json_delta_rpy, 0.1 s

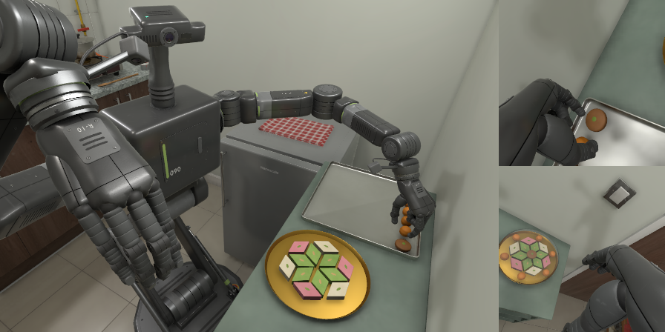R 424 -320 398, 0 0 -100, 100 0 0, 96, tips 15 -12 123, 21 106 124, 4 106 125, -13 107 122, -28 104 102. L 617 298 62, -3 1 -100, -92 39 4, 23, tips 15 -20 124, 15 -73 125, 6 -43 74, -10 -40 66, -22 -39 60. Base. Camera 669 -420 655, -53 63 -57, 76 66 2

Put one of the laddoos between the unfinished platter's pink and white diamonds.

{"left": {"position": {"x": 1.6, "y": 10.8, "z": 0.2}, "rotation": {"roll": -0.2, "pitch": -0.5, "yaw": 0.8}}}
